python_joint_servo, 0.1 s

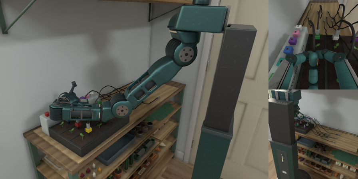R joints -38 40 55 -86 -95 -142, 545 96 982, 1 -86 -51, -84 27 -48, 4, tips 0 -7 151, 10 6 148, 11 -6 131. Torso joints 675. Base. Camera -101 779 1476, 41 -82 -41, -89 -46 3
arm.servo_j([-0.661, 0.707, 0.967, -1.497, -1.660, -2.475])
arm.gripper.move(0.004)
arm.move_thumb(0.000, -0.007, 0.151)
arm.move_index(0.010, 0.006, 0.148)
arm.move_middle(0.011, -0.006, 0.131)
torso.move(0.675)
base.move(0.000, 0.000, 0.000)

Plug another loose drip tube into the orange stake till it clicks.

arm.servo_j([-0.663, 0.698, 1.006, -1.494, -1.665, -2.508])
arm.gripper.move(0.015)
arm.move_thumb(0.000, 0.023, 0.129)
arm.move_index(-0.011, -0.007, 0.133)
arm.move_middle(0.011, -0.007, 0.132)
